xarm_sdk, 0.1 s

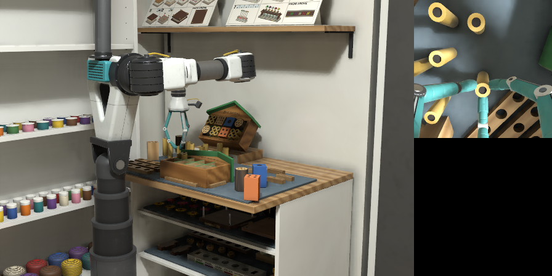R 398 166 925, 0 1 -100, -94 -35 0, 17, tips 0 -16 199, 13 8 200, -12 7 199. Base. Camera -899 -1743 1370, 59 79 -18, 80 -60 0
arm.set_servo_cartesian([398.3, 166.5, 925.3, -179.7, 0.2, -69.8])
arm.set_gripper_position(85)
arm.move_thumb(0.0, -16.5, 198.9)
arm.move_index(13.4, 7.7, 199.5)
arm.move_middle(-11.8, 6.6, 199.4)
base.move(0.0, 0.0, 0.0)

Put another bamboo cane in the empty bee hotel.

arm.set_servo_cartesian([398.0, 165.3, 950.9, -179.7, 0.2, -69.8])
arm.set_gripper_position(10)
arm.move_thumb(0.0, -10.6, 197.2)
arm.move_index(3.8, 2.1, 195.4)
arm.move_middle(-1.7, 1.0, 195.7)
